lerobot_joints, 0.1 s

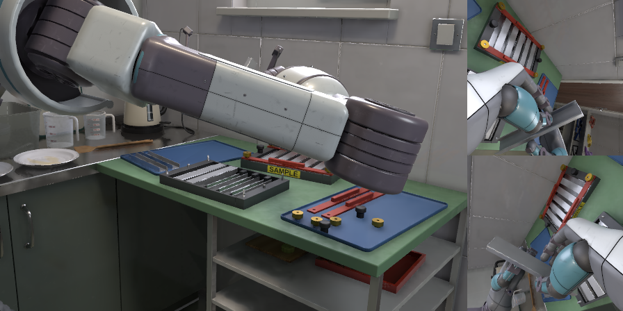R joints 86 61 -69 129 57 -27 140, 638 -17 268, 5 100 -2, 79 -5 -61, 34, tips 22 31 153, 29 85 154, 5 85 154. L joints 98 59 -77 122 77 -25 127, 680 11 300, 0 -100 0, -77 0 64, 0, tips 21 -48 153, 29 -64 155, 6 -66 154. Torso joints 434. Base. Camera -315 -945 477, 69 67 -27, 71 -71 2
{"right_j1.pos": 86.0, "right_j2.pos": 61.2, "right_j3.pos": -69.3, "right_j4.pos": 128.9, "right_j5.pos": 56.5, "right_j6.pos": -27.2, "right_j7.pos": 139.9, "right_grip.pos": 28, "right_thumb_x.pos": 21.8, "right_thumb_y.pos": 30.9, "right_thumb_z.pos": 153.0, "right_index_x.pos": 29.5, "right_index_y.pos": 85.0, "right_index_z.pos": 154.3, "right_middle_x.pos": 5.3, "right_middle_y.pos": 84.8, "right_middle_z.pos": 154.1, "left_j1.pos": 98.3, "left_j2.pos": 59.0, "left_j3.pos": -77.3, "left_j4.pos": 121.7, "left_j5.pos": 77.1, "left_j6.pos": -24.8, "left_j7.pos": 126.5, "left_grip.pos": 0, "left_thumb_x.pos": 21.3, "left_thumb_y.pos": -48.1, "left_thumb_z.pos": 153.0, "left_index_x.pos": 28.9, "left_index_y.pos": -64.5, "left_index_z.pos": 154.9, "left_middle_x.pos": 5.9, "left_middle_y.pos": -66.4, "left_middle_z.pos": 154.3, "t1.pos": 434.4, "forward.pos": 0.0, "left.pos": 0.0, "turn_left.pos": 0.0}

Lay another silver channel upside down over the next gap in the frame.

{"right_j1.pos": 85.8, "right_j2.pos": 61.0, "right_j3.pos": -69.2, "right_j4.pos": 129.0, "right_j5.pos": 56.1, "right_j6.pos": -27.4, "right_j7.pos": 140.2, "right_grip.pos": 28, "right_thumb_x.pos": 22.3, "right_thumb_y.pos": 31.4, "right_thumb_z.pos": 153.1, "right_index_x.pos": 29.4, "right_index_y.pos": 84.4, "right_index_z.pos": 154.3, "right_middle_x.pos": 5.3, "right_middle_y.pos": 84.9, "right_middle_z.pos": 154.0, "left_j1.pos": 98.3, "left_j2.pos": 59.0, "left_j3.pos": -77.3, "left_j4.pos": 121.7, "left_j5.pos": 77.1, "left_j6.pos": -24.8, "left_j7.pos": 126.5, "left_grip.pos": 0, "left_thumb_x.pos": 23.6, "left_thumb_y.pos": -65.4, "left_thumb_z.pos": 146.7, "left_index_x.pos": 28.7, "left_index_y.pos": -52.3, "left_index_z.pos": 150.2, "left_middle_x.pos": 6.5, "left_middle_y.pos": -60.6, "left_middle_z.pos": 151.2, "t1.pos": 434.4, "forward.pos": -0.1, "left.pos": 0.1, "turn_left.pos": 0.0}
